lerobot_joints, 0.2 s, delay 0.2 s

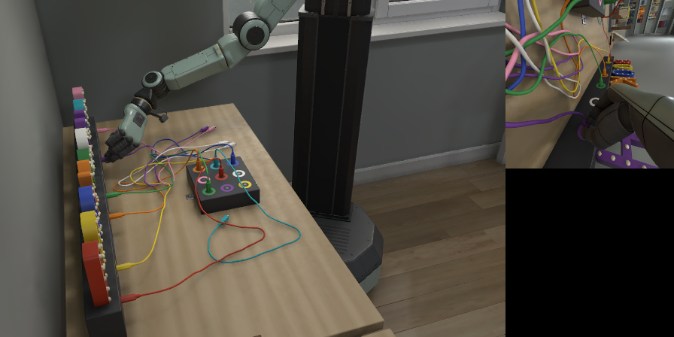R joints 59 35 37 66 -42 -150, 568 -572 65, 41 -68 -61, 85 52 0, 0, tips 21 45 147, 22 69 149, 9 54 75, -14 52 67. Torso joints 737. Base. Camera 1710 186 840, -82 -22 -53, -26 97 -1
{"j1.pos": 59.1, "j2.pos": 35.0, "j3.pos": 36.6, "j4.pos": 66.4, "j5.pos": -41.5, "j6.pos": -150.1, "grip.pos": 0, "thumb_x.pos": 21.3, "thumb_y.pos": 44.8, "thumb_z.pos": 147.5, "index_x.pos": 21.8, "index_y.pos": 69.1, "index_z.pos": 149.0, "middle_x.pos": 8.7, "middle_y.pos": 54.2, "middle_z.pos": 75.4, "ring_x.pos": -13.8, "ring_y.pos": 51.8, "ring_z.pos": 67.4, "t1.pos": 737.3, "forward.pos": 0.0, "left.pos": 0.0, "turn_left.pos": 0.0}

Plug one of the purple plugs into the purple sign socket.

{"j1.pos": 59.2, "j2.pos": 39.7, "j3.pos": 27.3, "j4.pos": 72.0, "j5.pos": -39.5, "j6.pos": -157.5, "grip.pos": 0, "thumb_x.pos": 23.4, "thumb_y.pos": 74.3, "thumb_z.pos": 134.4, "index_x.pos": 27.1, "index_y.pos": 39.8, "index_z.pos": 135.4, "middle_x.pos": 8.6, "middle_y.pos": 54.5, "middle_z.pos": 75.6, "ring_x.pos": -13.8, "ring_y.pos": 51.8, "ring_z.pos": 67.3, "t1.pos": 737.0, "forward.pos": 0.2, "left.pos": 0.0, "turn_left.pos": 0.0}
